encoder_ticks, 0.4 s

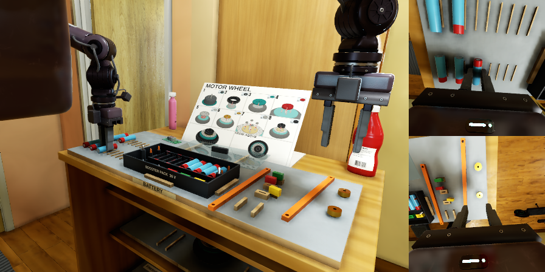R joints 131 57 -138 102 -74 18 129, 474 -350 157, 0 0 -100, 0 -100 0, 40. L joints 104 59 -124 115 -67 -2 143, 408 273 35, 0 0 -100, 1 -100 0, 18. Torso joints 799. Base. Camera -25 -410 280, 78 57 -26, 59 -80 3
3544,2695,478,3208,1208,2255,3510,40,3235,2722,633,3351,1286,2022,3674,18,799,0,0,2048

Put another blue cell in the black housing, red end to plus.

3544,2696,477,3209,1207,2254,3510,40,3258,2731,647,3367,1257,2039,3684,0,799,0,0,2048
